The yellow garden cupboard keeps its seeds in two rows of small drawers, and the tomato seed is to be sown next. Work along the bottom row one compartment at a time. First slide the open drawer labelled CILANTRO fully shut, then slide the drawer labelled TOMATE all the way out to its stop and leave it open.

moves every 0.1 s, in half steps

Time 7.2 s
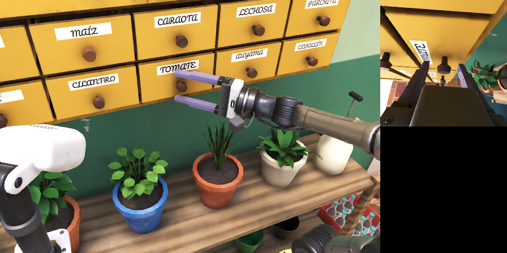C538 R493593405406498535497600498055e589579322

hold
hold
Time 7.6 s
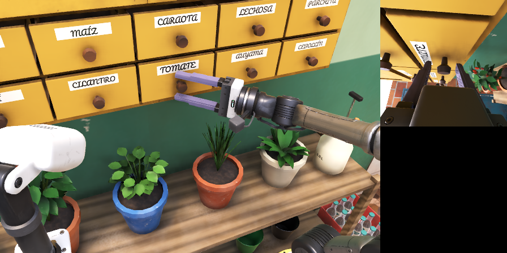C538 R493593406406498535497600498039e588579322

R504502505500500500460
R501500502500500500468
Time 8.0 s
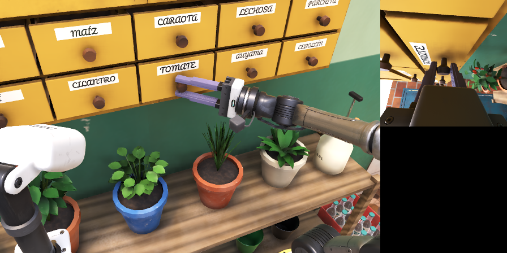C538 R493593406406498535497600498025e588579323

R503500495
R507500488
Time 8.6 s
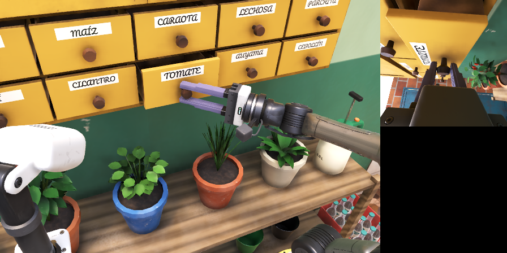C538 R496593399406498535497600498025e593581316

R524500444
R526500443
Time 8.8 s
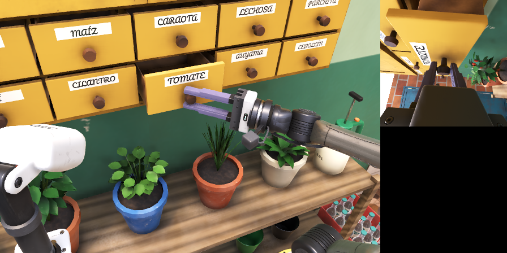C538 R499593393407498535497600498025e597584312

R526500443
R525500446
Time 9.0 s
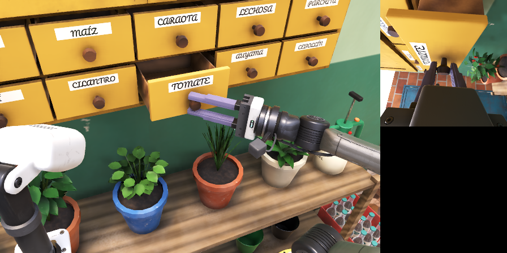C538 R501593387407498535497600498025e603587308

R522500451
R519500457
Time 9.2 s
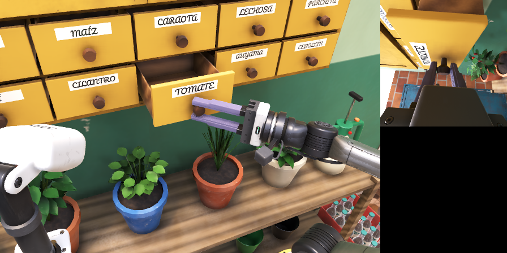C538 R503593382407498535497600498025e608590306

R516500469
R511500478
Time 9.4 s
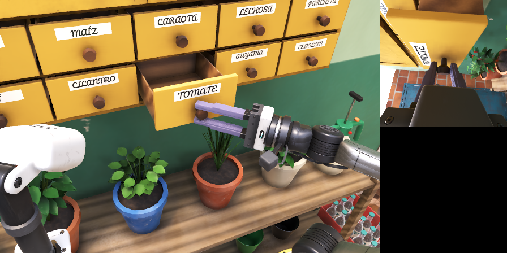C538 R504593380406498535497600498025e612592305

R508500485
hold
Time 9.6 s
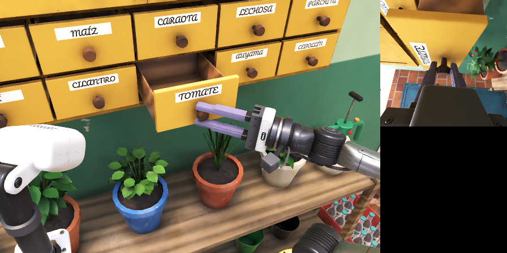C538 R504593379406498535497600498025e614593305

hold
R503500497
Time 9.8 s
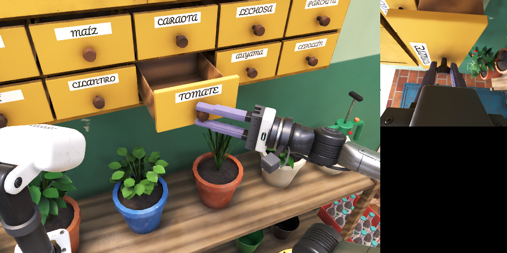C538 R504593379406498535497600498025e615593305

hold
R506500492
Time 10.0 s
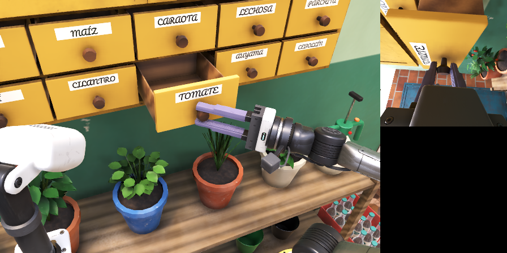C538 R505593379406498535497600498025e615593305

R507500488
R508500485
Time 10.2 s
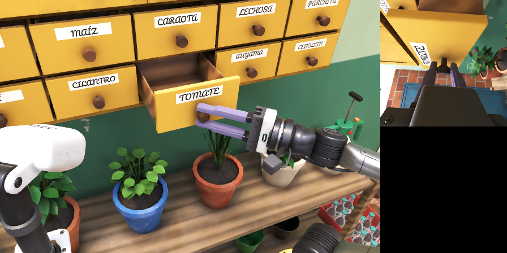C538 R505593378406498535497600498025e616594305

R508500485
R508500485
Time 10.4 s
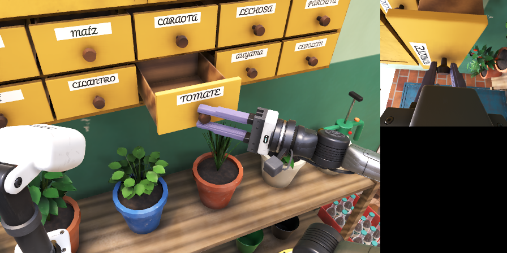C538 R505593377406498535497600498025e618594306

R506500486
R507500488
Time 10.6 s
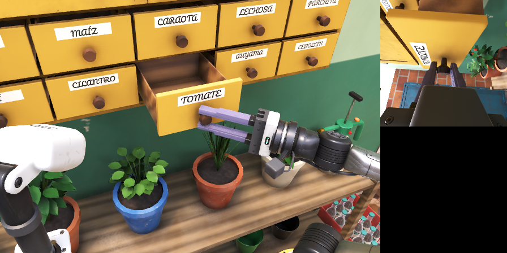C538 R506593376406498535497600498025e621595307

R506500490
R506500490
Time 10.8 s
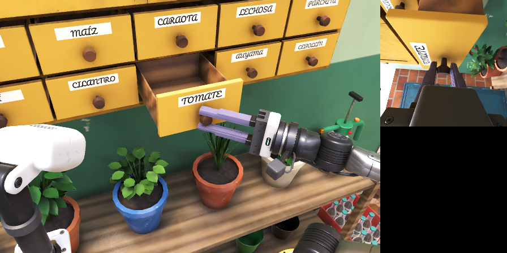C538 R506593375406498535497600498025e622596308

R507500488
R507500488
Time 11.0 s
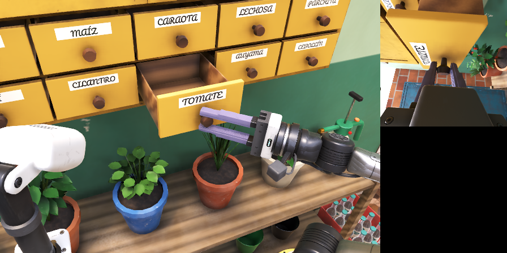C538 R506593374406498535497600498025e624597309

R506500490
R506500490
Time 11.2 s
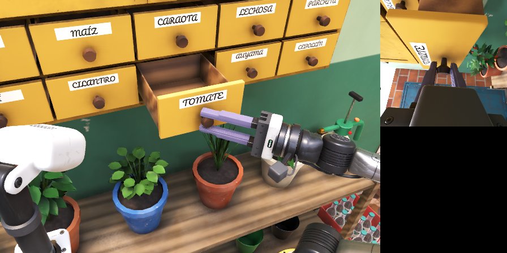C538 R507593374406498535497600498025e625597310

R505500488
R507500488
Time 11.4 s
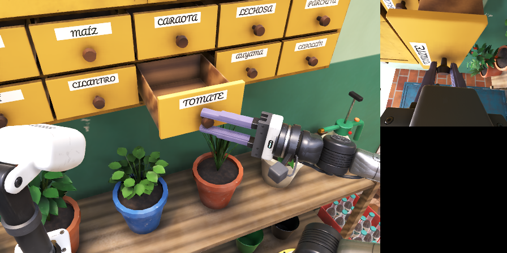C538 R507593374407498536497600498025e627598312

R500500500500500500500
R502500499500498500500
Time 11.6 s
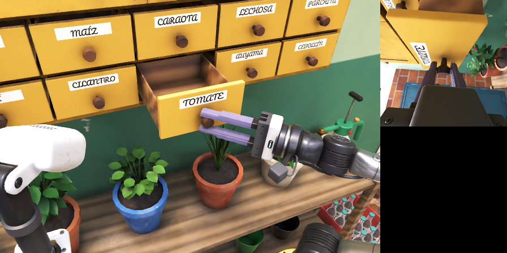C538 R507593374407498536497600498025e627598312

hold
hold
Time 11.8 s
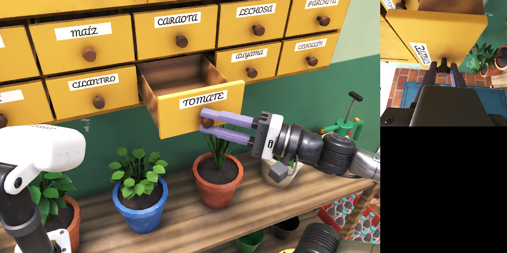C538 R507593374406498535497600498025e625597310

hold
hold
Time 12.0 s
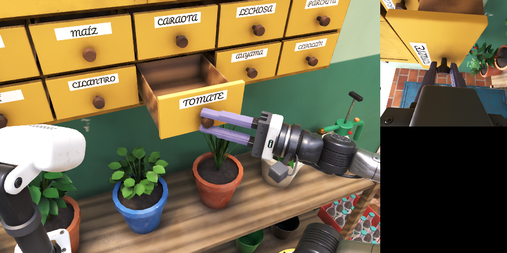C538 R507593374406498535497600498025e625597310

R500500500
hold
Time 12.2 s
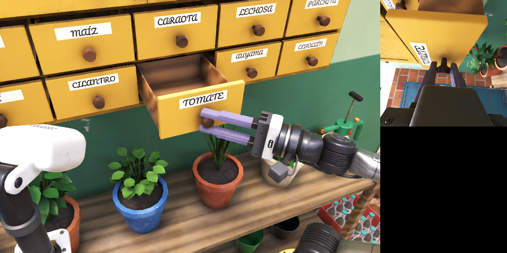C538 R507593374406498535497600498025e625597310

hold
hold
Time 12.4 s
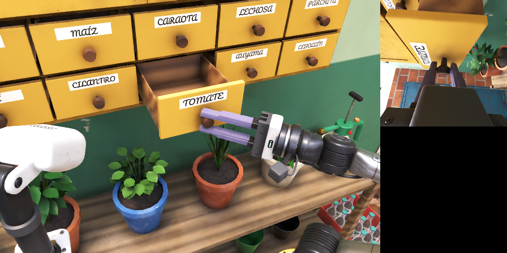C538 R507593374406498535497600498025e625597310

R500500500500500500519
hold
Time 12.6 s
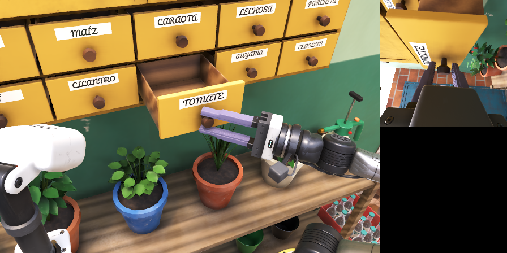C538 R507593374406498535497600498038e625597310

hold
hold
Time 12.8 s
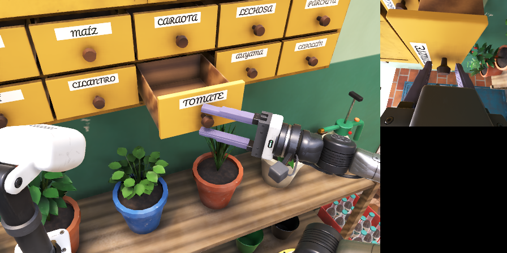C538 R507593374406498535497600498044e625597310

R500500500500500500520
R506500498
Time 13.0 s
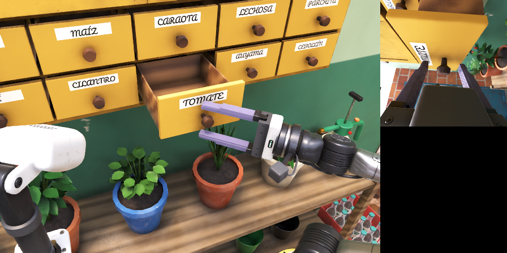C538 R507593374406498535497600498064e625597310

R514500496501502502522
R525502491502502506500
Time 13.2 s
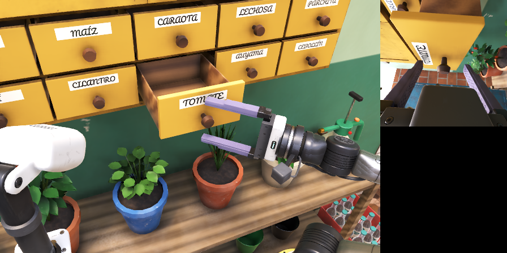C538 R508593373407497536496600498078e626598309

R537504484500504508500
R541504483501504510500
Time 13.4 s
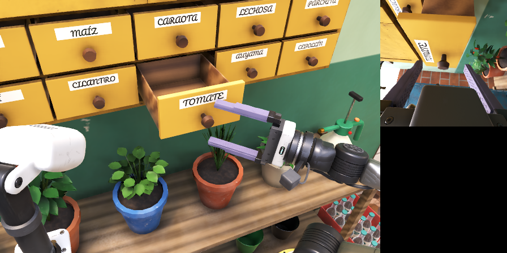C538 R513594371407493537492600499080e628602305

R538504479502502508500e544548492
R531502483502502506500e532540489
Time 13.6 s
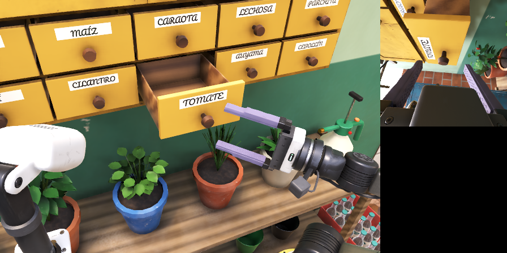C538 R517594369408490538489599500080e632608303

R522502488502502506500e499526459
R512504492e479512452
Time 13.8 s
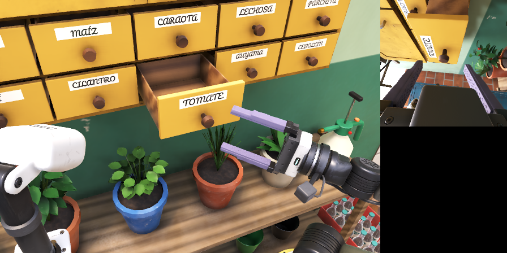C538 R519594368409488539487599500080e633611299

Re487504476
hold
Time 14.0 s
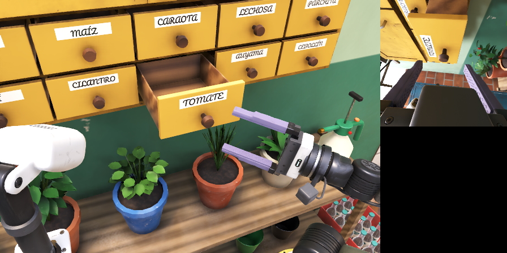C538 R519595368408488539487599500080e631611296

hold
hold
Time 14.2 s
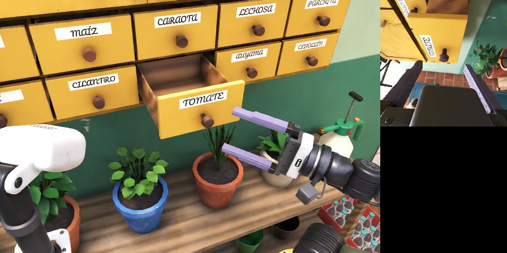C538 R519595368408488538487599500080e631611296

hold
hold
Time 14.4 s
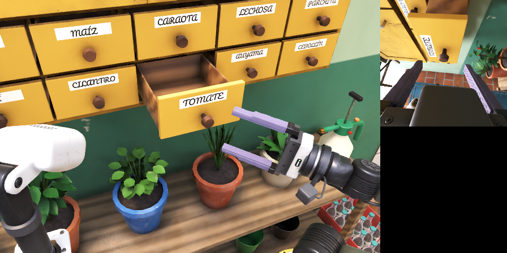C538 R519595368408488538487599500080e631611296

hold
hold
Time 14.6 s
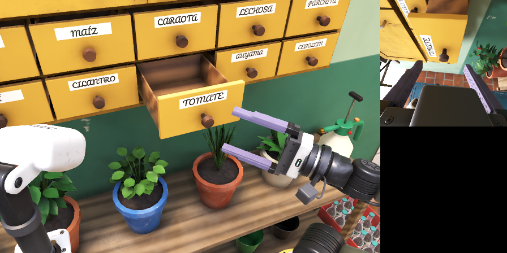C538 R519594368408488538487599500080e631611296

hold
hold
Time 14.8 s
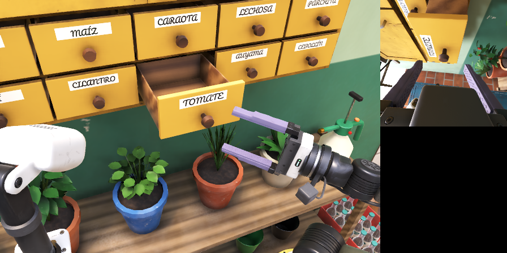C538 R519594368408488538487599500080e631611296

hold
hold
